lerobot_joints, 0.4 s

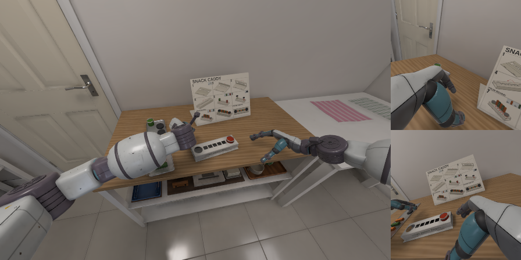R joints 112 103 -115 120 139 -9 -6, 529 -435 885, 20 74 -64, 96 -27 0, 119, tips 21 -14 152, 30 128 154, 6 130 155. L joints 86 22 -79 108 6 -86 138, 762 -127 893, 48 -53 -70, -75 -66 0, 36, tips 22 -19 153, 22 -97 155, 8 -54 93. Torso joints 430. Camera 218 -22 1389, 70 -20 -68, -27 -96 0
{"right_j1.pos": 111.9, "right_j2.pos": 103.3, "right_j3.pos": -115.4, "right_j4.pos": 120.2, "right_j5.pos": 138.9, "right_j6.pos": -9.2, "right_j7.pos": -6.0, "right_grip.pos": 100, "right_thumb_x.pos": 21.2, "right_thumb_y.pos": -13.8, "right_thumb_z.pos": 151.6, "right_index_x.pos": 29.9, "right_index_y.pos": 128.3, "right_index_z.pos": 154.0, "right_middle_x.pos": 5.7, "right_middle_y.pos": 130.3, "right_middle_z.pos": 154.7, "left_j1.pos": 86.1, "left_j2.pos": 21.8, "left_j3.pos": -79.1, "left_j4.pos": 108.2, "left_j5.pos": 6.3, "left_j6.pos": -85.7, "left_j7.pos": 137.8, "left_grip.pos": 30, "left_thumb_x.pos": 21.6, "left_thumb_y.pos": -18.9, "left_thumb_z.pos": 153.2, "left_index_x.pos": 21.9, "left_index_y.pos": -96.6, "left_index_z.pos": 154.7, "left_middle_x.pos": 8.4, "left_middle_y.pos": -54.3, "left_middle_z.pos": 92.7, "t1.pos": 430.1}

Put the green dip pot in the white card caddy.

{"right_j1.pos": 112.0, "right_j2.pos": 103.2, "right_j3.pos": -115.6, "right_j4.pos": 120.1, "right_j5.pos": 139.0, "right_j6.pos": -9.2, "right_j7.pos": -6.2, "right_grip.pos": 100, "right_thumb_x.pos": 21.2, "right_thumb_y.pos": -13.9, "right_thumb_z.pos": 151.5, "right_index_x.pos": 29.8, "right_index_y.pos": 129.4, "right_index_z.pos": 154.0, "right_middle_x.pos": 5.8, "right_middle_y.pos": 130.1, "right_middle_z.pos": 154.3, "left_j1.pos": 86.6, "left_j2.pos": 31.4, "left_j3.pos": -76.7, "left_j4.pos": 107.4, "left_j5.pos": 10.0, "left_j6.pos": -75.9, "left_j7.pos": 134.6, "left_grip.pos": 30, "left_thumb_x.pos": 22.0, "left_thumb_y.pos": -18.8, "left_thumb_z.pos": 153.2, "left_index_x.pos": 21.9, "left_index_y.pos": -95.9, "left_index_z.pos": 154.7, "left_middle_x.pos": 8.4, "left_middle_y.pos": -54.5, "left_middle_z.pos": 92.4, "t1.pos": 430.7}
